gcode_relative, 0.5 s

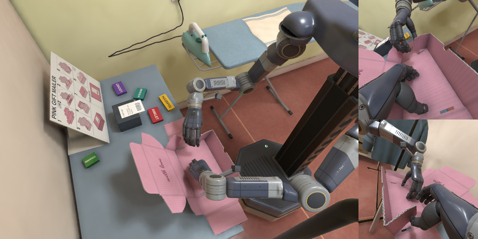R 526 -105 68, 10 44 -89, 55 72 42, 46, tips 15 17 124, 21 78 125, 4 79 125, -12 79 122, -27 81 109. L 559 34 17, -13 -3 -99, -9 100 -2, 78, tips 11 -1 124, 21 -94 126, 3 -94 124, -12 -95 122, -27 -94 107. Base. Camera 773 357 954, -20 -55 -81, -92 38 -3

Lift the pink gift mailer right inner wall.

T1 G91 G1 X-15.6 Y-91.2 Z17.3 A-0.9 B-1.6 C-3.0 S47.9
T1 M100 (thumb) -0.3 -2.3 0.0
T2 G91 G1 X0.0 Y-0.4 Z0.0 A0.0 B0.0 C0.0 S79.0
